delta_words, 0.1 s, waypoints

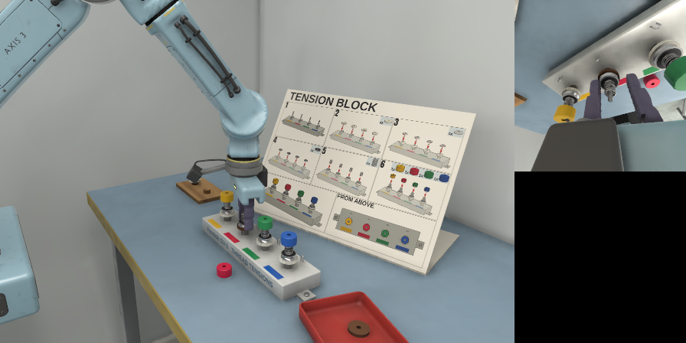R -25 361 757, -1 100 0, 26 0 -97, 35. Camera 427, 0 34 94, 100 0 0

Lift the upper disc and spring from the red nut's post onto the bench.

R near 1 close 10
